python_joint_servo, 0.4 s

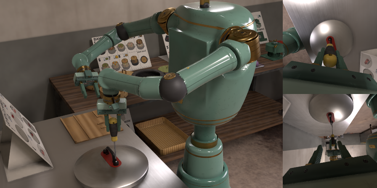R joints 54 66 -72 87 -56 68 56, 440 -266 268, 9 87 -48, -99 2 -16, 50. L joints 77 9 -92 81 -135 100 107, 446 -5 226, 0 -1 -100, 90 -44 1, 33. Torso joints 473. Base. Camera 874 1126 913, -40 -82 -41, -89 46 -3
right.servo_j([0.938, 1.160, -1.262, 1.522, -0.980, 1.189, 0.976])
right.gripper.move(0.050)
left.servo_j([1.352, 0.158, -1.605, 1.420, -2.353, 1.748, 1.859])
left.gripper.move(0.033)
torso.move(0.473)
base.move(0.000, 0.000, 0.000)

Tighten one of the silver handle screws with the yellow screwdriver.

right.servo_j([0.938, 1.159, -1.262, 1.521, -0.980, 1.191, 0.975])
left.servo_j([1.434, 0.157, -1.722, 1.432, -2.208, 1.624, 1.092])
left.gripper.move(0.000)
